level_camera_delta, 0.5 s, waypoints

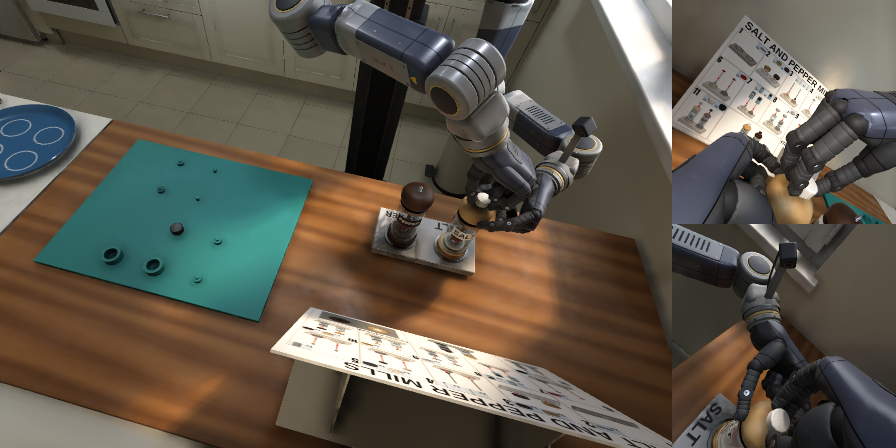R 278 430 366, -1 100 -1, 99 1 -13, 18, tips 15 30 124, 24 64 125, 6 62 125, -10 40 61, -22 40 55. L 285 459 367, -98 21 -1, -1 0 100, 33, tips 14 -14 124, 14 -79 125, 6 -45 63, -10 -43 56, -22 -42 51. Base. Camera 1463, 6 82 57, 100 -7 0

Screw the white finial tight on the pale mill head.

R501500501500598499484t500508498i499497499m500497499r500501497l500502497 L500501500500500500485t501470493i504530493m500500500r500500500l501500500 B500500500
